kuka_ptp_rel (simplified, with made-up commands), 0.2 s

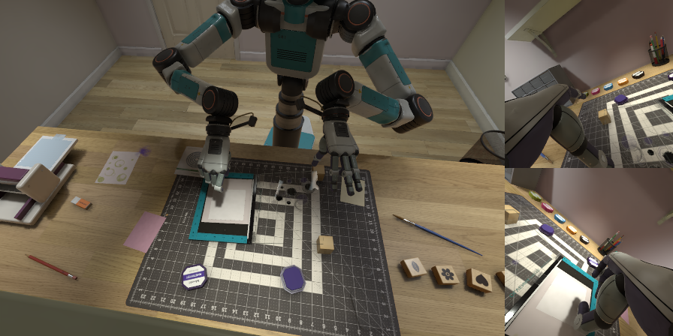R joints 81 31 -72 97 38 -69 55, 668 -36 851, 18 5 -98, 96 21 19, 27, tips 15 16 107, 16 80 106, 6 36 87, -8 32 79, -18 32 70. L joints 54 45 -40 127 13 -98 76, 588 218 904, 42 -2 -91, -80 -47 -36, 93, tips 16 15 121, 22 -113 115, 4 -149 98, -17 -142 92, -25 -53 106. Torso joints 264. Camera 970 178 1403, -55 -23 -80, -34 94 -3

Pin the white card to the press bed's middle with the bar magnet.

R: PTP_REL {A1 -1.28, A2 2.62, A3 0.58, A4 5.92, A5 -5.56, A6 0.36, A7 3.69}
R: GRIP(27.5)
